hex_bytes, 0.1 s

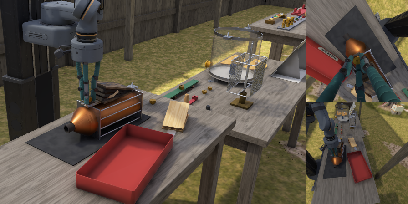R -191 494 1121, 0 100 0, -88 0 48, 25. Base. Camera 638, 3 40 91, 100 -6 0

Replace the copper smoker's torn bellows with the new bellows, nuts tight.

800800800800800800B8E800800800
